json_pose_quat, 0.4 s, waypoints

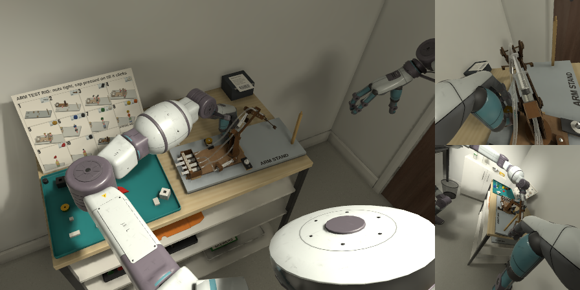R 804 -449 223, 0 1 -100, 9 100 1, 119, tips 21 -14 152, 30 130 154, 6 130 155. L 871 71 64, -11 -16 -98, -83 56 0, 16, tips 22 -37 153, 33 -73 153, 8 -74 153. Base. Camera -36 240 1015, 66 -9 -75, -10 -99 4
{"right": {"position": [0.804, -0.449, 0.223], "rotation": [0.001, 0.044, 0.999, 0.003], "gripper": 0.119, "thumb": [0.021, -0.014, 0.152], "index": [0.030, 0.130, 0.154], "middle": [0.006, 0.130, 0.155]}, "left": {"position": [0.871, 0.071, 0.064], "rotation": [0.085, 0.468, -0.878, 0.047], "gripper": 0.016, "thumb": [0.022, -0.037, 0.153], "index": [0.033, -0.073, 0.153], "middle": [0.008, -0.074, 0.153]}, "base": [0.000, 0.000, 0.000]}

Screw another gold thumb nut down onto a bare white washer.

{"right": {"position": [0.805, -0.449, 0.222]}, "left": {"position": [0.873, 0.069, 0.064], "rotation": [0.091, 0.299, -0.949, 0.029], "gripper": 0.001, "thumb": [0.023, -0.065, 0.143], "index": [0.032, -0.066, 0.151], "middle": [0.008, -0.066, 0.149]}}
